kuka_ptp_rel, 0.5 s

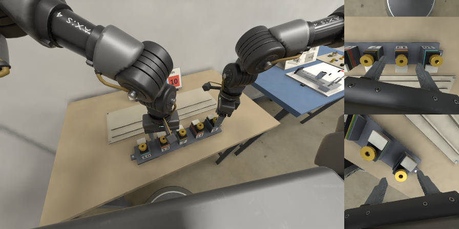R joints 126 40 -120 134 -67 15 117, 402 -268 962, 0 0 -100, 89 -45 0, 69. L joints 125 -5 -107 122 -54 19 -143, 347 -17 966, 0 0 -100, 1 100 0, 69. Torso joints 672. Base. Head -10 50. Camera 127 -14 1363, 63 -11 -77, -17 -99 0

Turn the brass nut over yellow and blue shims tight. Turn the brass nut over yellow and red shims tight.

R: PTP_REL {A1 7.74, A2 0.78, A3 3.66, A4 -2.57, A5 -3.80, A6 11.07, A7 -2.41}
L: PTP_REL {A1 6.50, A2 9.16, A3 3.74, A4 4.12, A5 -1.85, A6 8.12, A7 -2.46}
